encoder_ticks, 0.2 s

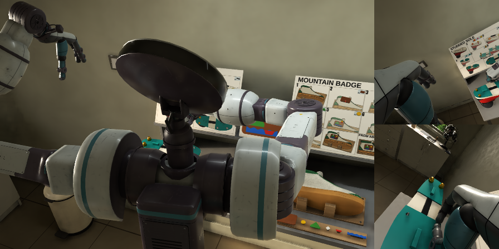R joints 88 16 -93 87 80 -46 -3, 650 218 210, 1 0 -100, 26 97 0, 4, tips 25 41 134, 27 74 136, 9 56 88. L joints -3 90 57 114 93 -97 24, 454 521 681, 0 0 -100, -100 0 0, 119, tips 21 14 152, 30 -130 154, 6 -130 154. Torso joints 557. Base. Camera -634 -244 1216, 79 26 -56, 24 -96 -10
3045,2225,988,3040,2960,1521,2012,4,25,41,134,27,74,136,9,56,88,2012,3068,2694,3349,3104,949,2324,119,21,14,152,30,-130,154,6,-130,154,557,0,0,2048

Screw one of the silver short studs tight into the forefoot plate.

3045,2225,988,3041,2959,1521,2013,8,26,37,133,26,78,135,9,56,88,2013,3068,2694,3349,3105,949,2324,119,21,14,152,30,-130,154,6,-130,154,557,0,0,2048
